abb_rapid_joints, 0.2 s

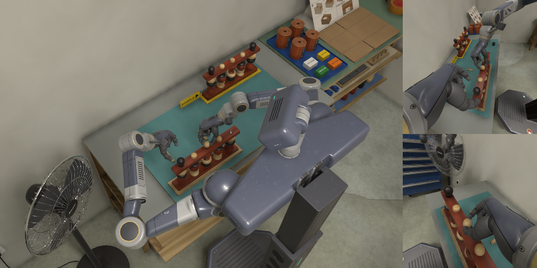R joints 46 69 -96 106 75 -47 27, 416 -4 226, -26 31 -91, 77 64 0, 10, tips 15 29 124, 15 64 125, 6 45 63, -10 43 56, -22 41 51. L joints 68 83 -78 100 120 -76 -17, 405 178 354, -33 -24 -91, -57 82 -1, 35, tips 15 -13 124, 15 -82 125, 6 -43 74, -10 -40 66, -21 -39 60. Torso joints 687. Base. Camera -302 617 1650, 44 -36 -82, -63 -78 1
T_ROB_R: MoveAbsJ [45.7,69.2,-96.4,106.0,74.7,-47.1,27.3], vmax, fine, tool0;
T_ROB_R: g_MoveTo 10.4;
T_ROB_R: Set_thumb [14.7,28.7,124.0];
T_ROB_R: Set_index [15.1,63.7,125.3];
T_ROB_R: Set_middle [6.4,44.6,63.0];
T_ROB_R: Set_ring [-10.0,43.0,55.8];
T_ROB_R: Set_little [-21.7,41.5,51.2];
T_ROB_L: MoveAbsJ [67.8,83.3,-77.9,99.6,119.7,-75.8,-16.7], vmax, fine, tool0;
T_ROB_L: g_MoveTo 34.8;
T_ROB_L: Set_thumb [14.8,-12.6,124.1];
T_ROB_L: Set_index [14.7,-81.5,125.4];
T_ROB_L: Set_middle [6.4,-43.3,74.3];
T_ROB_L: Set_ring [-9.6,-40.4,66.2];
T_ROB_L: Set_little [-21.0,-39.5,59.9];
Set_torso [687.2];
Set_base [0.0,0.0,0.0];

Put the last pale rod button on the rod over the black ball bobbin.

T_ROB_R: MoveAbsJ [46.0,68.1,-97.4,105.6,73.6,-46.4,26.8], vmax, fine, tool0;
T_ROB_R: g_MoveTo 0.0;
T_ROB_R: Set_thumb [15.7,41.4,120.6];
T_ROB_R: Set_index [16.9,50.8,121.5];
T_ROB_R: Set_middle [6.4,44.7,63.1];
T_ROB_R: Set_ring [-10.1,43.3,55.6];
T_ROB_R: Set_little [-21.3,41.5,51.2];
T_ROB_L: g_MoveTo 34.9;
T_ROB_L: Set_thumb [14.9,-11.8,124.2];
T_ROB_L: Set_index [14.7,-81.7,125.4];
T_ROB_L: Set_middle [6.5,-43.3,74.4];
T_ROB_L: Set_ring [-9.6,-40.4,65.9];
T_ROB_L: Set_little [-20.8,-39.5,60.0];
